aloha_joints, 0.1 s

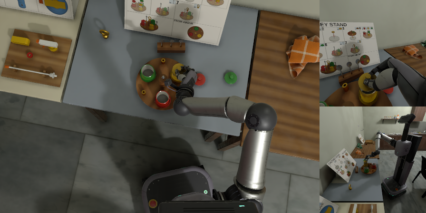R joints 124 21 38 111 48 67 8, 587 -87 138, 67 29 -68, 39 -92 -1, 4, tips 13 27 105, 13 50 106, 5 38 54, -8 35 48. Torso joints 695. Base. Camera 210 71 1411, 19 -4 -98, -21 -98 0
[2.166, 0.367, 0.664, 1.934, 0.844, 1.162, 0.142, 0.06, 0.013, 0.027, 0.105, 0.013, 0.050, 0.106, 0.005, 0.038, 0.054, -0.008, 0.035, 0.048, 0.695, 0.000, 0.000, 0.000]

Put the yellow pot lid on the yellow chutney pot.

[2.161, 0.360, 0.663, 1.929, 0.846, 1.165, 0.140, 0.00, 0.014, 0.034, 0.103, 0.015, 0.042, 0.103, 0.005, 0.038, 0.053, -0.008, 0.035, 0.048, 0.695, 0.000, 0.000, 0.000]
